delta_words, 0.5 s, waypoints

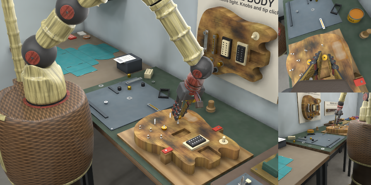R 149 763 1230, -21 90 38, 93 7 35, 19. Base. Camera 1695, -1 47 88, 100 2 0

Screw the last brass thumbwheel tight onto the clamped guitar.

R down 2 away 2 tipaway 0 close 19 B500500500
